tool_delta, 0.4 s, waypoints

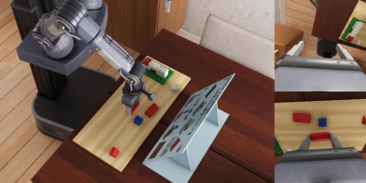R 18 1305 879, 0 100 0, -51 0 -86, 63. L 190 1145 1365, 0 100 0, -36 0 -93, 110. Base. Camera 1391, 2 81 59, 100 -3 0

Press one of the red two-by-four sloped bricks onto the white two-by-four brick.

R484400492500499437491 L500500500500500500500 B500500500
